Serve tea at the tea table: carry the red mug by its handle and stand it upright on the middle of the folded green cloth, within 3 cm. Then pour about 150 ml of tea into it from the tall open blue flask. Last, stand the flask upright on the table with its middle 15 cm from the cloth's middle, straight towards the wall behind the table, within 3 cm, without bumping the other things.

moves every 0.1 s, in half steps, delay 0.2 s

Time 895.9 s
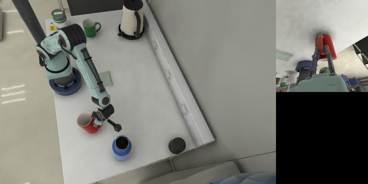C562 R474700316471595508474500403014e463604349

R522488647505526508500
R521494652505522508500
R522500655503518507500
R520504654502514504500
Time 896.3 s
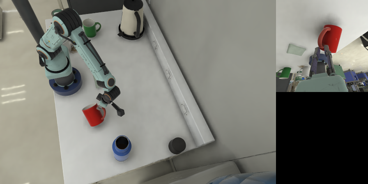C562 R477695336468594513462500408014e459598357

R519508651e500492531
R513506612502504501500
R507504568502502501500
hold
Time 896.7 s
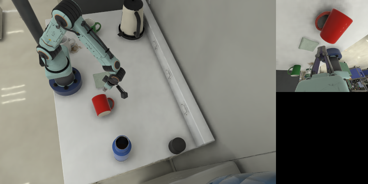C562 R480696359467593516455500411000e458595363

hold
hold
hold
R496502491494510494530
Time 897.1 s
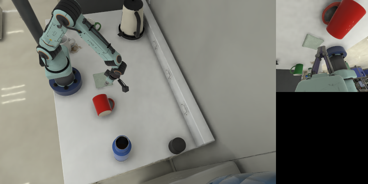C562 R481696365467593517455500411000e458595365

R493502481489520491540
R488504469482532484540
R485504463479540480540
R484506457478544479540
R482506456477546476540
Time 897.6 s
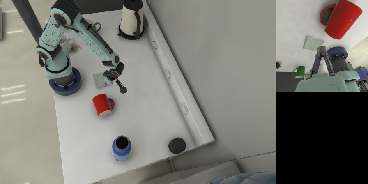C562 R480697363471595515448498415000e456594365

R482506456476546478540
R482506456476548478540
R482506456476548478540
R482506456477546476530
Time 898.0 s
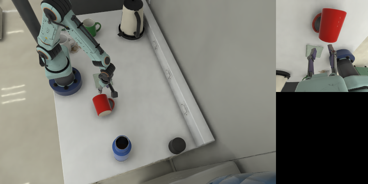C562 R477698357486599509429496429047e451591365

R483504459478542479500
R486504465479536480500
R490502475485526486500
hold
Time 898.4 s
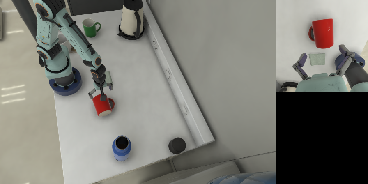C562 R475699350498600499414498449092e447589365

hold
hold
hold
hold
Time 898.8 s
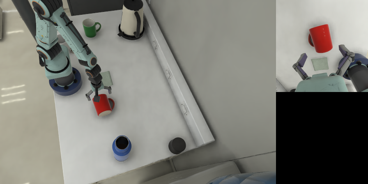C562 R474699347504600492409500459092e445588366

hold
R501520498500502500500
R501542498
R500560496
R500568496500502500500
R499566497
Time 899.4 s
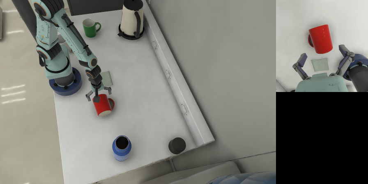C562 R474701347504600492408500460092e447589365

R501562498500502500500
R501558498
R501554498
R501540498
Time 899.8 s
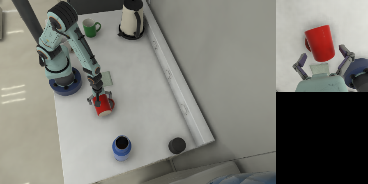C562 R474711346503600492408500461092e457595359

hold
R500508500
R500502500500500500460
R500500500500500500460
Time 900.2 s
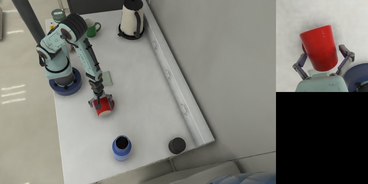C562 R474718346503600492408500461092e463601356

R500500500500500500460
R500500500500500500460
R500500500500500500490
R500500500500500500490
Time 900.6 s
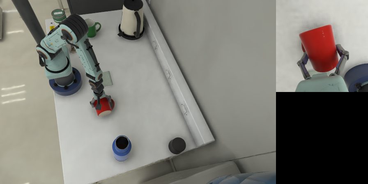C562 R474718346503600492408500461078e463601356

R500500500500500500490
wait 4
R500476500502500501500
R500452500506504501500
R502436501518510504500
R503434502534518507500
R506448501544526509500
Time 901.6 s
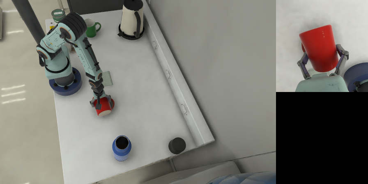C562 R474716346503600493408500461078e461599357

R508462503553528509500
R510474504556530509500
R508482503557530510500
R508486503559532508500
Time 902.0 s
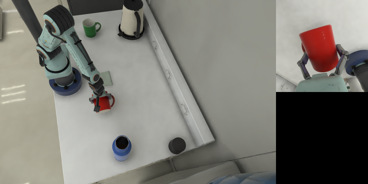C562 R475707346499599512404503472078e454595355

R508488503558532505500
R507490504559530504500
R507492504558530501500
R508494503560530497500
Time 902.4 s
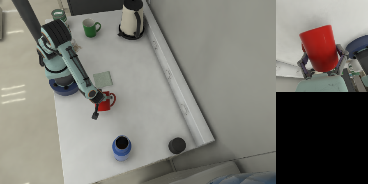C562 R476705347499591542401504490078e453600345

R508496503559530496500
R510498504558530494500e452580402
R510500504559532492500e445586407
R509502501558532489500e438594410
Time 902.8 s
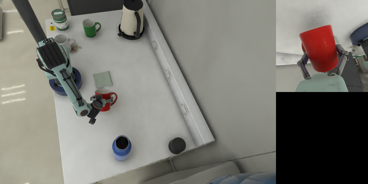C562 R477704348508573567400505507078e450609332

R509502501558532486500e435602419
R509502501558532486500
R508504503556532485500
R508504503552530488500
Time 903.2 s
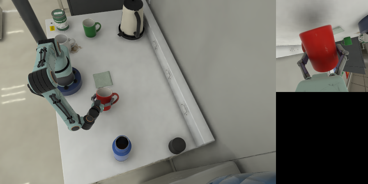C562 R479705348524549584403504525078e441622318

R509504501547526489500
R507502500533518492500
R503500499
hold
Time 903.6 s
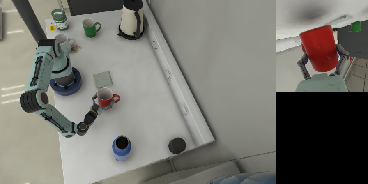C562 R480705349540522589409501541078e431639309

hold
hold
R498516499504500498500
R498532496508500495500
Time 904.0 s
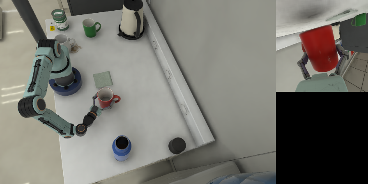C562 R480706348544514589411500545078e428644308

R498542496508500495500
R498540496
R498526499
R498514499501500498500
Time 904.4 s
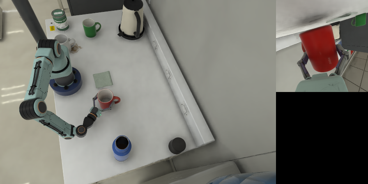C562 R480709348545511589411500545078e427650307

hold
hold
hold
hold
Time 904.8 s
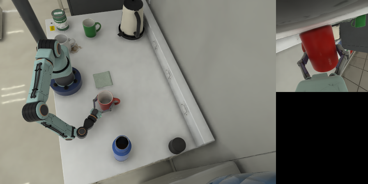C562 R480712348545509589411500545078e427654307

R500500500500500500514
hold
hold
hold
hold
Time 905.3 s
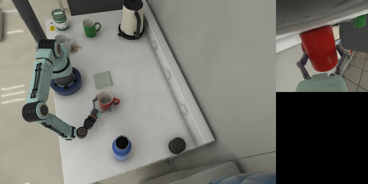C562 R480712348545509589411500545086e427654307

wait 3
R495476490495498504500
R489452479490496505500
R486424470477488507500
R485410467467480508493
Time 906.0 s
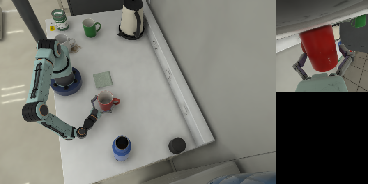C562 R480712348544509589410500545092e427653307

R490418478456468506500
R496438491451460503488
R504460505449452499500
R509474512447448498494
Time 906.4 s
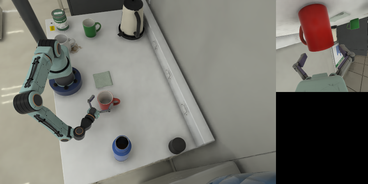C562 R477700343536524590407503537091e428635310

R512480515448446496500
R513484517448444496495
R514486518448444496500
R516486517451442496495
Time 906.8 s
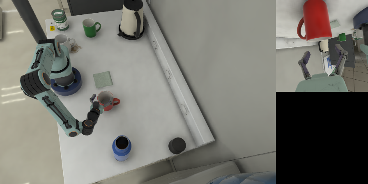C562 R478695344514549586401510510075e440619319

R519488514454440495500
R520490513457438494495
R523492512461436495500
R524494510465432495496
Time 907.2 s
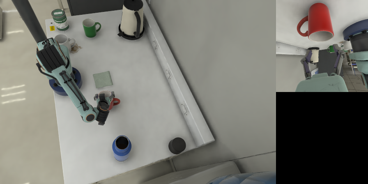C562 R481693347491570571403510478065e451608334

R528496508471430494500
R530498505477428495497
R533500504482426496500
R534502502485426498496
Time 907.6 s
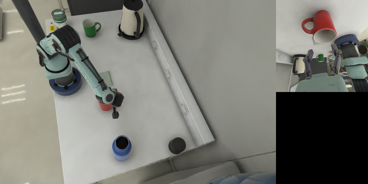C562 R484692348472582550417505444057e460603348

R537506502489424498500
R538508500493424500497
R539510498497424501500
R538510495499426502500
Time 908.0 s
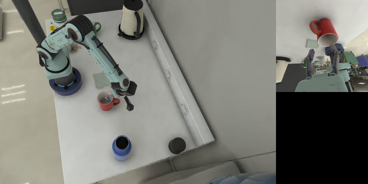C562 R489692349458586529444501417050e468604359

R535508496501432503500
R530508497501440503500
R522504499501458503500
hold
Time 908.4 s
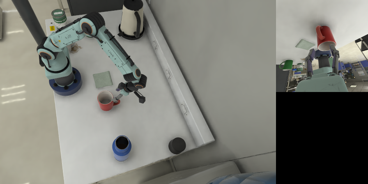C562 R495694348450586510480500402047e475608369

hold
hold
hold
hold
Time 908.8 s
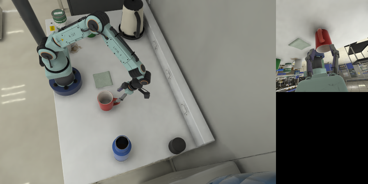C562 R497694348448586501498500400047e478610374

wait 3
R496524500500500500492
R491550499500500500485
R485574498
R480584497500500500485
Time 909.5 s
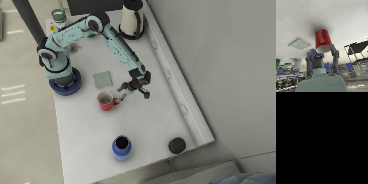C562 R497696348448585501498500400047e478610375

R476576497
R475560499
R479538499
hold
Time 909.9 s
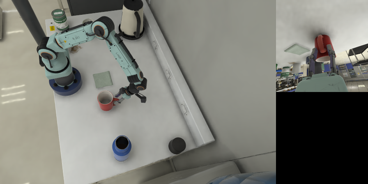C562 R494707348448585501498500400030e482616374

hold
R500502500500498500470
R500500500
hold
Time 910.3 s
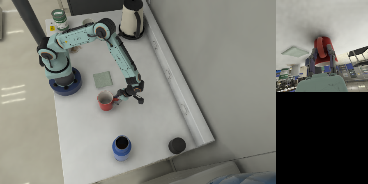C562 R492711348448586501499500400030e483618375

hold
hold
hold
hold
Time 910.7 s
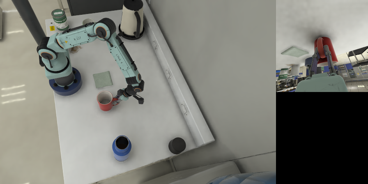C562 R492711348448585500499500400012e483618375

hold
R500476500
R498452503500502500500
R495426516500508500500
R490414531500516500500
R486424550500524500500
R482444567501530503500
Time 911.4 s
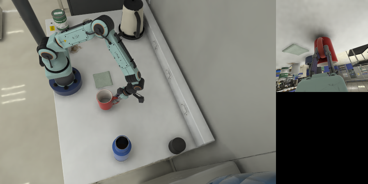C562 R492706348449586501498500400012e481614376

R476468584501536503500
R473484601501542503500
R467498614500544500500
R467506621500542500500
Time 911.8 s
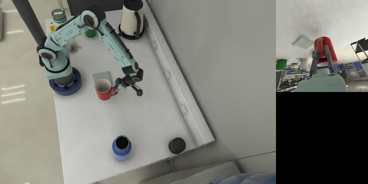C562 R490696357449586508484500401012e474605376

R469512610502536501500
R474512592501528503500
R483508562501520503500e496496510
hold
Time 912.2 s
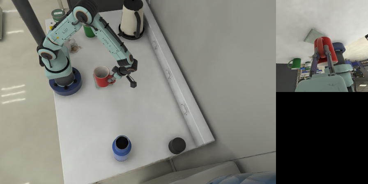C562 R485697374452586519463500407012e469601375

hold
hold
hold
hold
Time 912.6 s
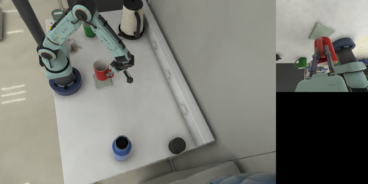C562 R483698382453586523455499411012e468600377

R500518500
R500538500
R500558500
R500564500
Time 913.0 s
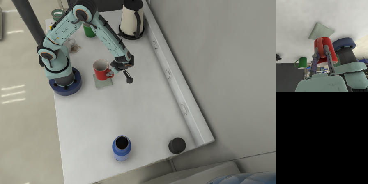C562 R483699382453586523455499411012e468600377

R500556500
R500542500
R500524500
R500512500
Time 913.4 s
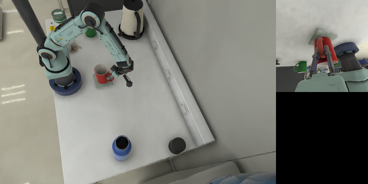C562 R483708382453585523455499411012e474606377

hold
hold
hold
R500502500500500500527
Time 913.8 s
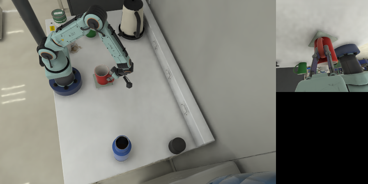C562 R483710382453585523455499411012e476608377

hold
hold
hold
hold
hold
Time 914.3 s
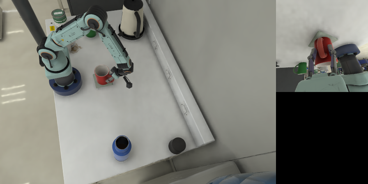C562 R483711382453585523455499411040e476608377

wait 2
R511478493500500500505
R523454486500502500513
R533426469506512501500
R537412452510526504509
R527416437517542506500
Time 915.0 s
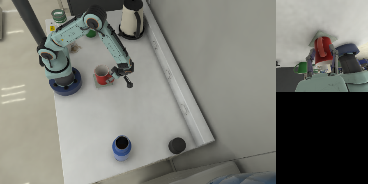C562 R484708381453585523455499411050e475607376

R515430427521556508506
R501444423524566510500
R495454421529570511506
R490458421529572511500
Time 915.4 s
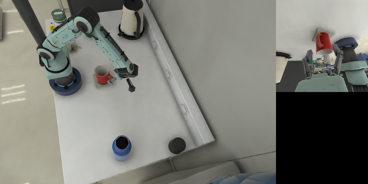C562 R489696374457582537440504420064e470603366

R490460421529574511505
R490462421529574511500
R490464421530574509505
R489468418529574506500
